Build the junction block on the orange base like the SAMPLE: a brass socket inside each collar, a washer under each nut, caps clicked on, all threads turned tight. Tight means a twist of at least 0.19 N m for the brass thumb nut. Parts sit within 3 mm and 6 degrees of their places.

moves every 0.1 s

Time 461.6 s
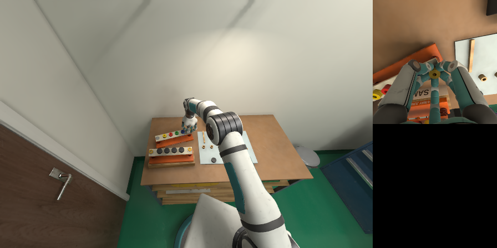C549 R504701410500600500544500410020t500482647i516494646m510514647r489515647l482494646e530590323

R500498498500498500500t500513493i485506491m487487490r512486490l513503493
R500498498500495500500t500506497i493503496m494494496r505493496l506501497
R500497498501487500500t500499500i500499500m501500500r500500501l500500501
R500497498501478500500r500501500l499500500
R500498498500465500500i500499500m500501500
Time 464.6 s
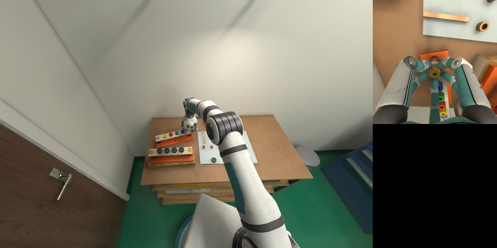C549 R504700410500600500434500425034t500475646i524492646m515520647r485520647l476492647e530589323

R500499499500449500500
R500499499500448500500
R501498499500449500500
R501498498500462500500
R501498498500483500500
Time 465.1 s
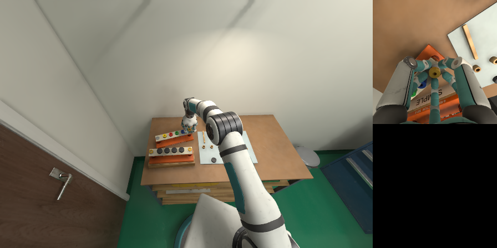C549 R504700410500600500510500401034t500475646i524492646m515520647r485520647l476492647e530590323

hold
hold
R500499499m499499500
R500500499501501501500t500503500i497501500m497497500r502497500l504501500
R500500499501502501500t500505500i496502500m496496500r503496500l505502500
R501499499500505500500m496495499r503496500
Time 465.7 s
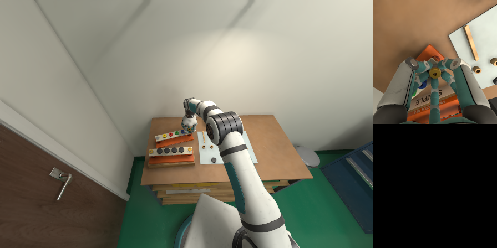C549 R504701410500600500509500400027t500478646i521493646m512517647r487518647l479493647e530589323

R501499498500509500500t500505500i496502500m496495499r503496500l505502500
R501499498500516500500t500505500i496501500r503496500l505501500
R501498499500524500500t500502500i496501500m500500499l502500500
R500499499500536500500t500503498i496501498m496496497r503496497l505501497
R500499498500546500500t500507495i490504494m492490493r507490493l512503493
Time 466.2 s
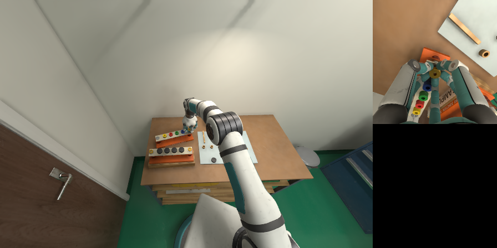C549 R504701410500600500462500408022t500481647i519494647m511515646r489515647l482494647e530590323

R501499498500549500500t500512493i484506490m488485490r510485489l518505489
R501498499500550500500i483506490m488485490r510485490l518506490
R501498499500551500500t500512494l517506490
R501498499500551500500i484506491r509485490
R501498498500551500500
